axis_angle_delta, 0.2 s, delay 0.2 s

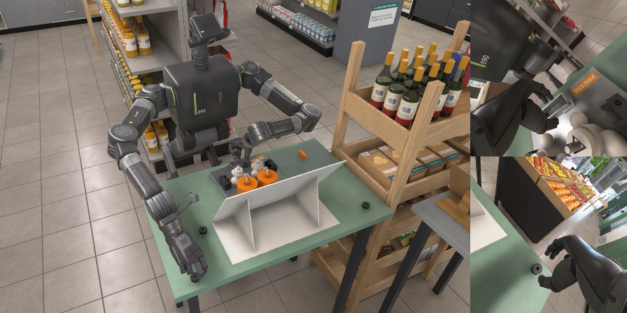R 701 -339 67, 0 0 -100, 96 26 0, 44, tips 15 17 124, 23 77 125, 6 76 125, -10 40 66, -21 39 60. L 301 31 48, 0 -22 -98, 100 -4 1, 39, tips 15 -20 125, 24 -74 126, 6 -74 126, -10 -39 63, -22 -40 56. Base. Camera 1319 -508 992, -70 35 -63, 46 89 -1

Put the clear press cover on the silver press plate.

right position: 0.0 0.0 0.0; rotation: -0.94 0.32 -0.11 0.1; gripper: 4.5; thumb: 0.0 0.0 0.0; index: 0.0 0.0 0.0; middle: 0.0 0.0 0.0; ring: 0.0 0.0 0.0; little: 0.0 0.0 0.1
left position: 1.4 6.6 3.4; rotation: -0.10 -0.30 0.95 23.4; gripper: 3.0; thumb: 0.1 -0.7 -0.1; index: 0.0 0.3 -0.1; middle: 0.0 0.2 -0.1; ring: 0.0 -0.1 0.3; little: 0.1 0.1 0.3
